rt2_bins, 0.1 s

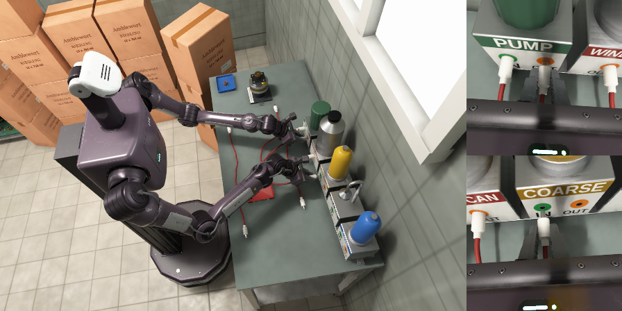R 686 -58 57, 68 -1 -73, -1 -100 0, 16. L 700 141 56, 72 1 -69, 1 -100 0, 16. Base. Camera 429 -625 1198, -4 54 -84, 98 -13 -13

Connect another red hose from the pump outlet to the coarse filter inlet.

0 128 128 128 128 128 128 255 133 128 129 128 128 128 253 128 128 128
